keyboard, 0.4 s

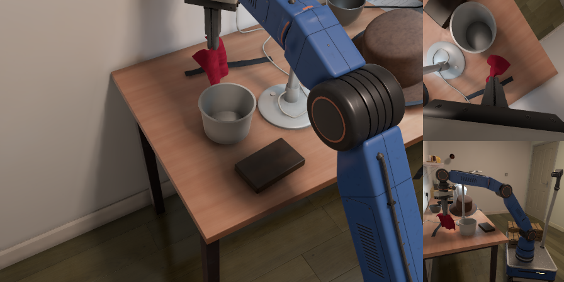R -6 665 922, 0 100 0, -94 0 33, 2. Camera 1559, -1 75 66, 100 2 0

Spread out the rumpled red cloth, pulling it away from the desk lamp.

> a12 s8 q17 x2
